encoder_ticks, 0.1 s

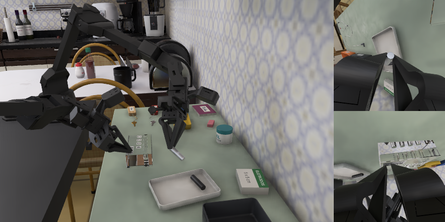R joints 76 52 58 -50 54 84, 333 112 55, 69 21 -69, -29 96 0, 9. L joints 36 37 74 39 59 -4, 445 51 88, -12 -57 -81, 35 74 -57, 12. Camera 385 -548 410, 8 93 -36, 99 -10 -3
2915,2639,2708,1481,2666,3005,9,2462,2473,2890,2487,2714,2000,12

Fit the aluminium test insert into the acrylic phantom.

2915,2639,2708,1481,2666,3005,9,2432,2455,2911,2506,2788,2188,2
